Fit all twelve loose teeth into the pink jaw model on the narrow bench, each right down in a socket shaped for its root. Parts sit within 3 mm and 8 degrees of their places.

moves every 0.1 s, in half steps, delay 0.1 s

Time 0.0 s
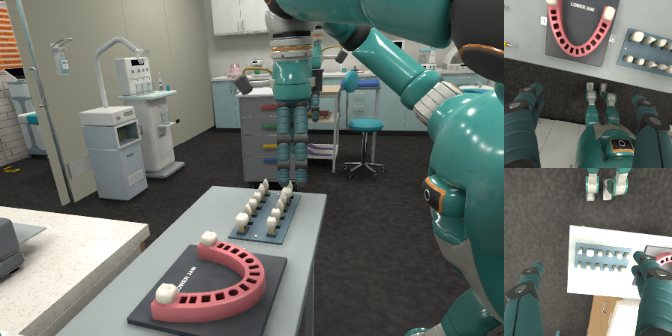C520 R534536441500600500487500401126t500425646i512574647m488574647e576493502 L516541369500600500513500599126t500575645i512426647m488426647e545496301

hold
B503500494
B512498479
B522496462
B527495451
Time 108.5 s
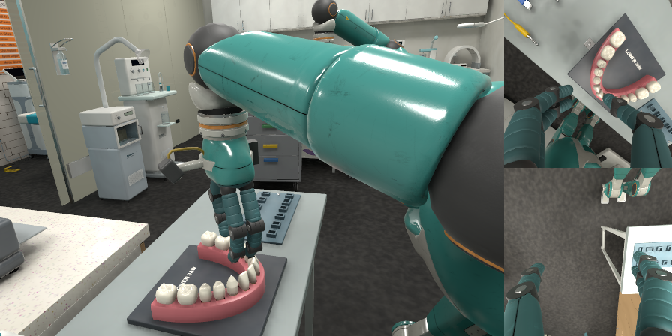C520 R553536500500600500471500404126t500425646i512574647m488574647e613510532 L492560346499600502457497590044t500531646i512470647m488470647e535517284

hold
hold
hold
hold
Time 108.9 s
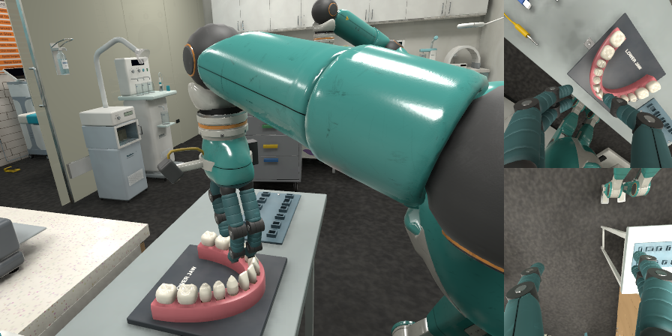C520 R553536500500600500471500404126t500425646i512574647m488574647e613510532 L492560346499600502457498590044t500531646i512470647m488470647e535517284

hold
hold
hold
hold
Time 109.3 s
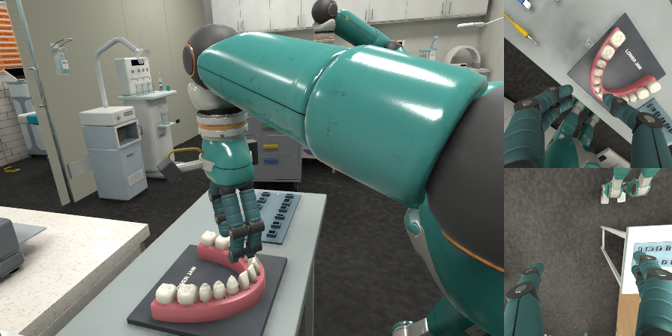C520 R553536500500600500471500404126t500425646i512574647m488574647e613510532 L491560346499600502457498590044t500531646i512470647m488470647e535517284

hold
hold
hold
hold
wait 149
done
